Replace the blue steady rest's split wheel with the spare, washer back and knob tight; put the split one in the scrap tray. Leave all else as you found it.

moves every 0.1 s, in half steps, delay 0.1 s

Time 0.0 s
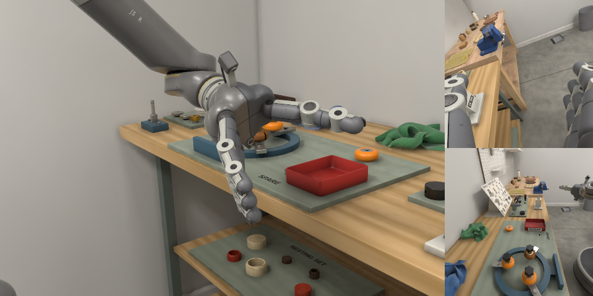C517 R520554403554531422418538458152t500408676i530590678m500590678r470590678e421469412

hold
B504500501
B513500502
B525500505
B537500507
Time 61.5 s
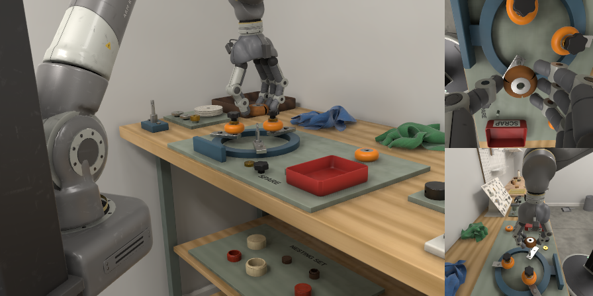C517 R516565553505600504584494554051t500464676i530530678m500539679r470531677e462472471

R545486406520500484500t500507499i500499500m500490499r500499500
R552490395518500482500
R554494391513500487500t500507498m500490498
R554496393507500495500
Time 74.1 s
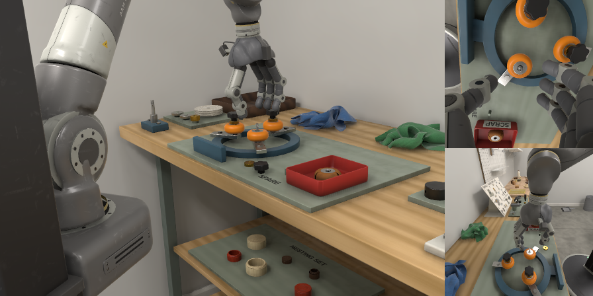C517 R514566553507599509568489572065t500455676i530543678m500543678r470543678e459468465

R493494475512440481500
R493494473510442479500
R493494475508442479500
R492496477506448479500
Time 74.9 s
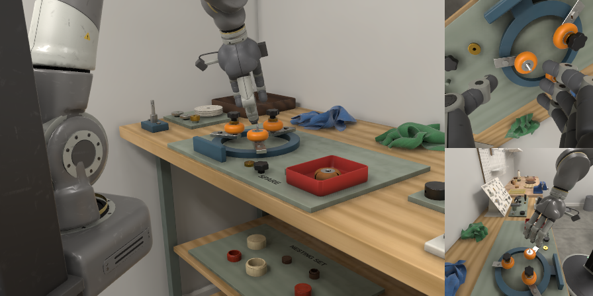C517 R512564544519593530497470595065t500455676i530543678m500543678r470543678e451459447

hold
hold
Ri500501500m500501500r500501500
Rt500493502i500511502m500507502r500512502
Rt500477505i500534501m500522504r500535501
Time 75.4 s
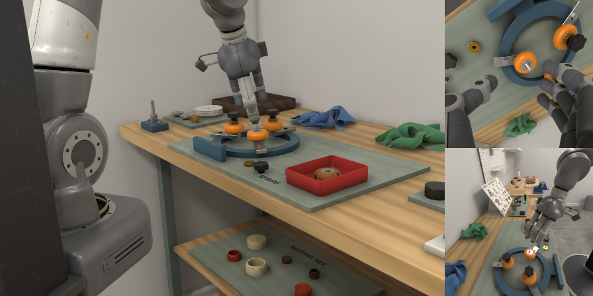C517 R512564545519593531497469595066t500454676i530544678m500544678r470544678e451459447

Rt500463502i500565488m500534502r500561490
Rt500460498i500565479m500534499r500563480
Rt500475496i500537485m500527496r500546479
Rt500487497i500517489r500523485
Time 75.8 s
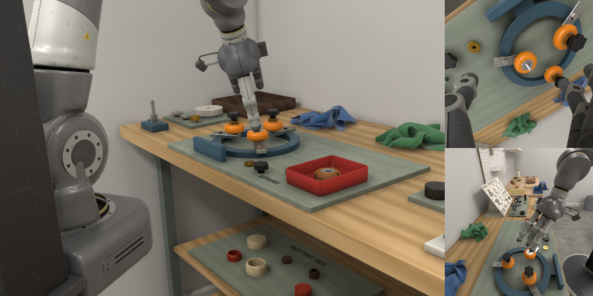C517 R512564545519593531497469595146t500414678i530614665m500584680r470615664e451459447

Rt500493497i500508494r500509493
Rt500495498i500507494r500504497
R500500498t500502499i500506495m500496500
R500502498498496498500t500511500m500488500
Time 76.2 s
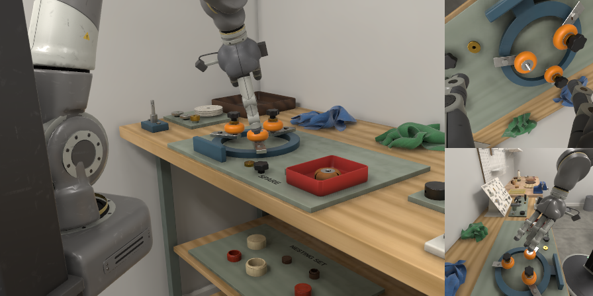C517 R512564544519593530497469595152t500409676i530623658m500589678r470625657e451459447

R498502498498494498500t500512500m500488500
R498502498498494498500t500510500i500501500m500489500
R500502496498492498500t500508499m500489499
R499504494498490498500t500507500m500489500
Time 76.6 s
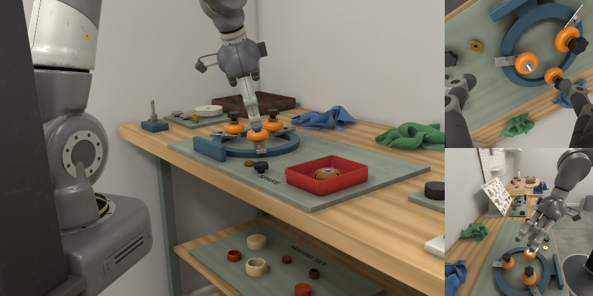C517 R512565544519593530491471595127t500422676i530626656m500573678r470625657e451459447

R499506494496488496500t500506500m500489500
R499506494497484494500t500507499m500488500
R499506494495480493500t500507499m500488500
R499506492495480493500t500508500m500488500
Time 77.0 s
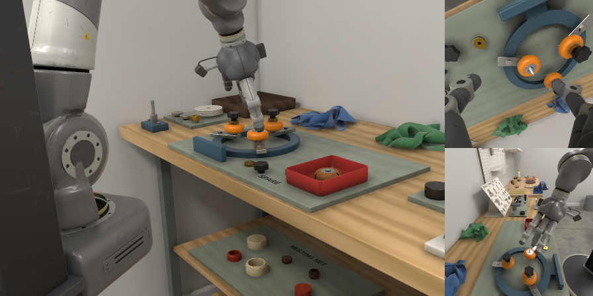C517 R512566542520593530479474594105t500430676i530625657m500559678r470625657e451459446

R499508492495478493500t500508500m500488500
R497508490495478493500t500509500m500488495
R497508490495478493500t500509500m500488490
R499508490494478495500t500510500m500487483
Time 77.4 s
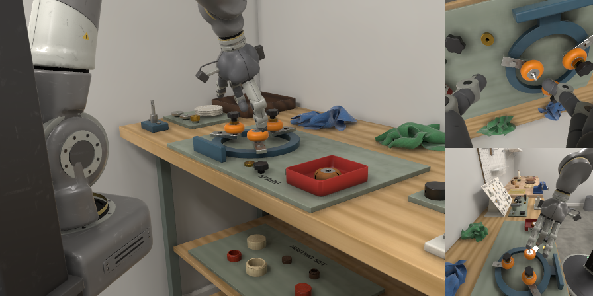C517 R511568540520594529462480590080t500439676i530625657m500543673r470625657e451459445

R499508490492476495500t500510500m500489487
R497510492493476493500t500510499m500489492
R497508492495478493500t500511493m500491498
R497508492494478495500t500512488m500495500
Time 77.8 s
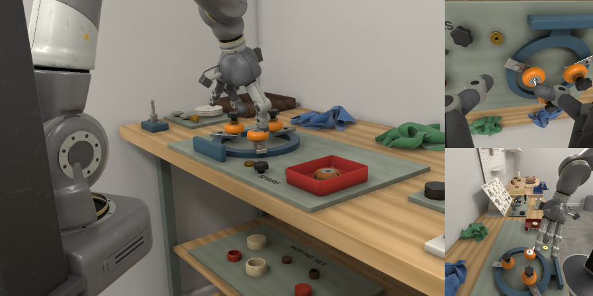C517 R511570539519594528447485584058t500449676i530625657m500530660r470625657e452459445

R499508490494478495500t500512484m500497500
R499510490492476495500t500512488
R499508492492476495500t500509493
R499508492492478495500t500507497
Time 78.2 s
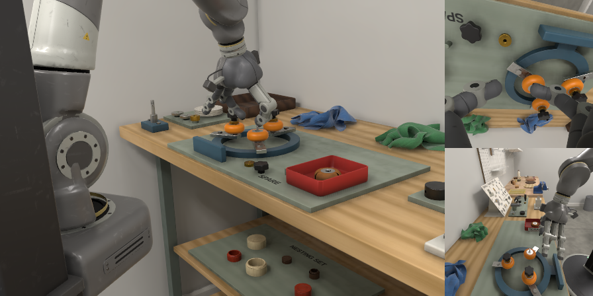C517 R510572536517595527431492572036t500467658i530625657m500526660r470625657e452459445

R497510492492478495500t500506500
R497510492494478495500t500494504i500499501m500496499r500499501
R499508490492476497500t500502501i500499500m500499500r500499500
R499508490492476499500
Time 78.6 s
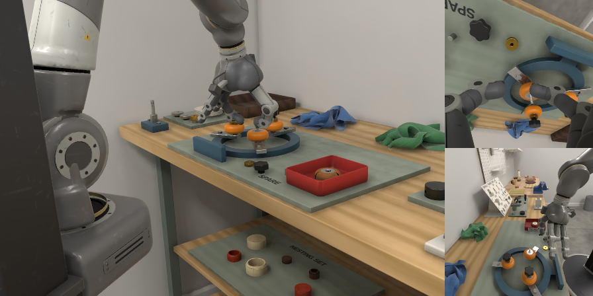C517 R510574534516596524419498559033t500468660i530624658m500524660r470624657e453459445

R499510492492478499500i500501499r500501499
R497510492492478499500i500503497m500501500r500503497
R499508492492478499500i500503497r500503497
R499510492490478501500i500505496r500505496
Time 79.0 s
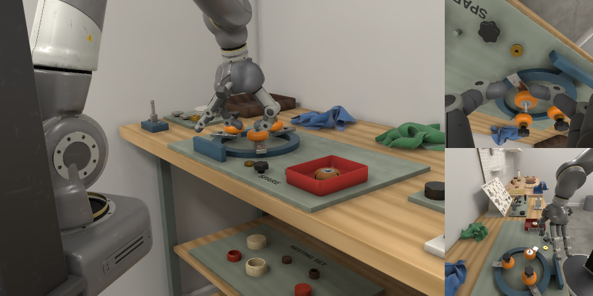C517 R509576533513597521411502546030t500471658i530621660m500525660r470621660e455459445

R499510494490478503500
R498510496489480505500i500505496r500505496
R499510494487480505500i500503497r500503497
R501512494487480507500
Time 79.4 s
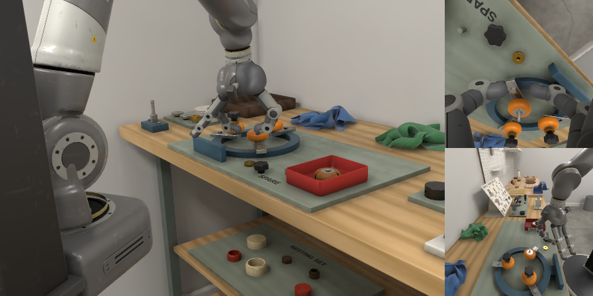C517 R509578531507599514404502528030t500472658i530624658m500525660r470624658e459461448

R501512494487482509500
R501512494487484509500
R500512496489484507500
R500512498491486507500
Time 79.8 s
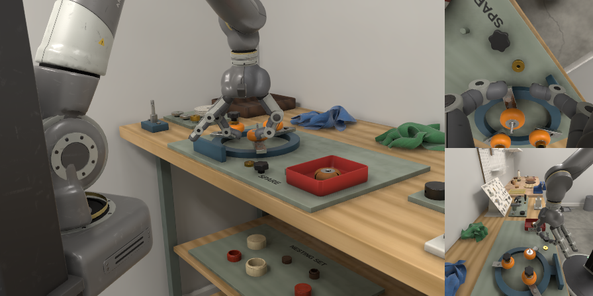C517 R509581529499600505401499515030t500472658i530625657m500525660r470625657e464464452

R498512496493490505500
R498510496495492506500
R500510498496494504500
R502508500
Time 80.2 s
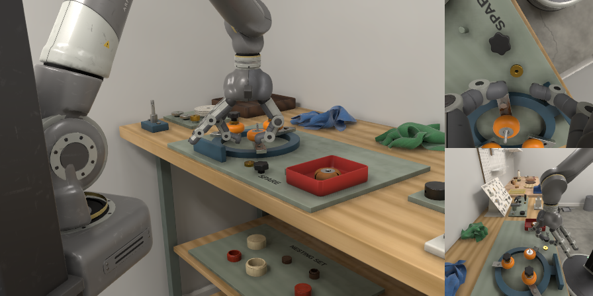C517 R508583529495600501400495508030t500472658i530625657m500525660r470625657e467466454

R500508500498498500500
hold
hold
hold
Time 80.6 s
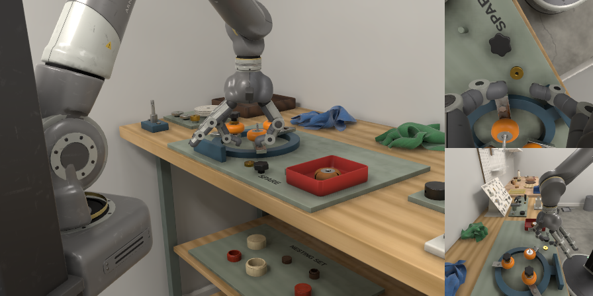C517 R508584529495600500400495507030t500472658i530625657m500525660r470625657e468466455

R500510498
R500524496
R502536498
R502542500
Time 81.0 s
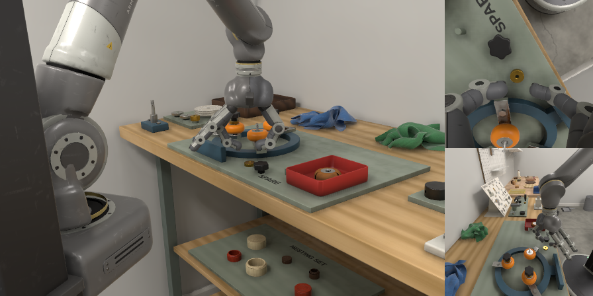C517 R509589528495600500400495507030t500472658i530625657m500525660r470625656e469467456

R498540500
R498530500
R500514500502500500500
R500504500
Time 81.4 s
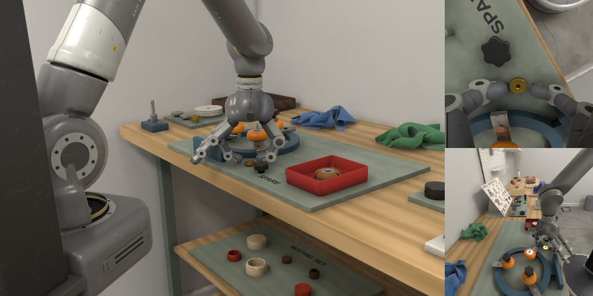C517 R509595528495600500400495507030t500472658i530625657m500525660r470625656e471469458

hold
Rt500504500m500496500
Rt500510500m500495500
Rt500505500m500495500
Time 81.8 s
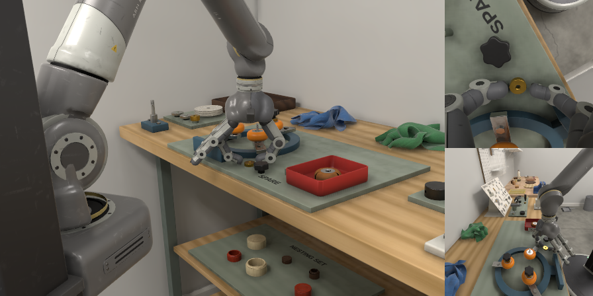C517 R509596528495600501400495507024t500475658i530625657m500523660r470625656e471469458

Rt500504500m500495500
Rt500502500m500495500
Rt500499499m500499500
Ri500497502m500498498r500497502
Ri500495505m500498498r500495505
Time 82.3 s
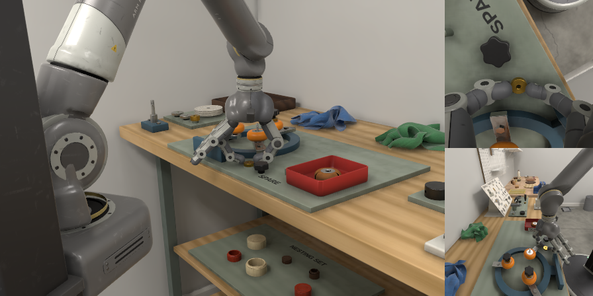C517 R509595528495600501400495507018t500478658i530624657m500519660r470624657e471469458

Rt500501499i500494505m500497499r500494505
Ri500494505r500494505
Ri500498502r500498502
hold
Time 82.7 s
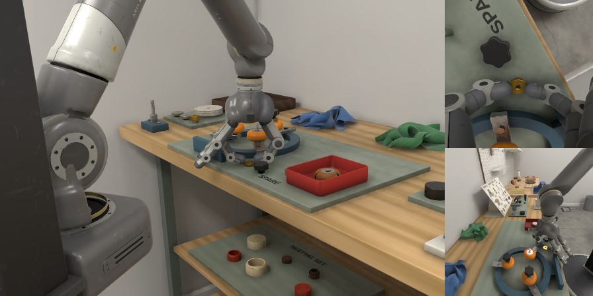C517 R509596528495600501400495507018t500477658i530615665m500518660r470615665e471469458

hold
R500488500
R500474500
R500462498
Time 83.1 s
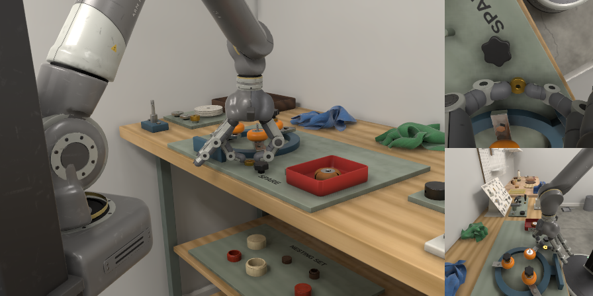C517 R509593528495600501400495507018t500477658i530618663m500518660r470618663e470468457

R500450500
R502430502
R501416508
R507420529
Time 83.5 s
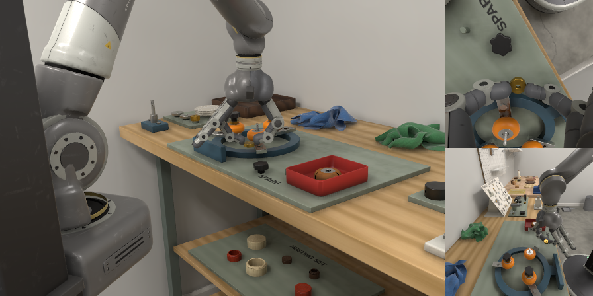C517 R509581529495600501400495507018t500477658i530618663m500518660r470619662e467466454

R514438554498502502500
R521466583498504502500
R525488599500506500500
R524504593
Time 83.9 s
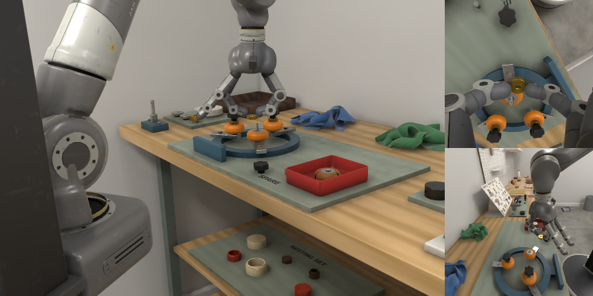C517 R513569545495600500401495510018t500477658i530619662m500518660r470619662e471471462

R518512572500502500500
R511522544
R506530521
R501520506502502498500
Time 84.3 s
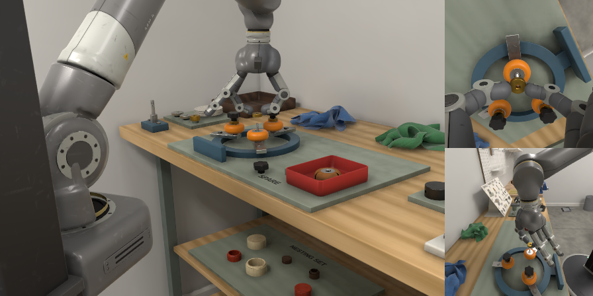C517 R516573556494600500401494511018t500477658i530619662m500518660r470619662e475478471

hold
hold
hold
hold
R498508500i500500499m500497499r500500499
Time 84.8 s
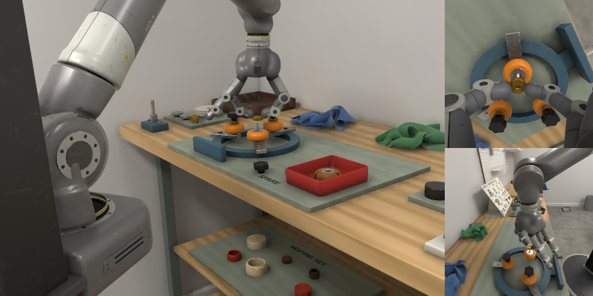C517 R516574556495600501401495512018t500477658i530619662m500518660r470619662e475478471

R498514500t500502499i500499500r500499500
R500518500r500499500
R500516500i500502499
R500514500
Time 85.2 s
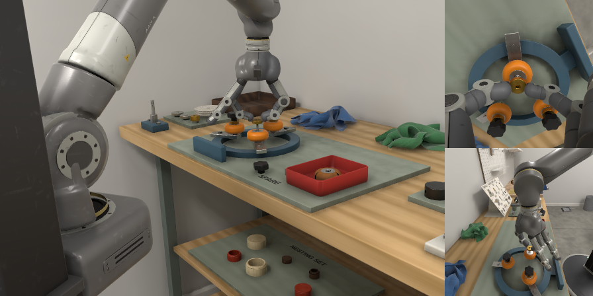C517 R516577556495600501401495512018t500477658i530613667m500518660r470612667e476479472

R500514500
R500516500
R500514500
R500508500i500499501r500505496
